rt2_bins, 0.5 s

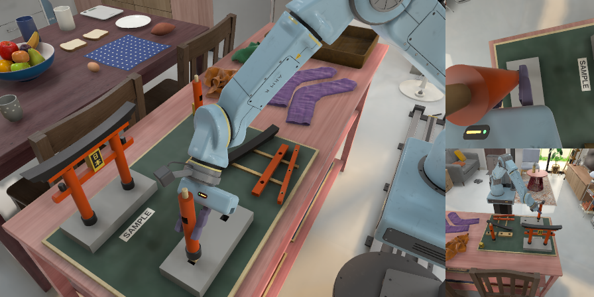R 493 486 158, -2 71 -70, 100 2 -1, 24. Base. Camera 232 748 660, 41 -63 -66, -85 -52 -3

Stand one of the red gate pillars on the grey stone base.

0 131 129 124 126 127 128 255 128 128 128
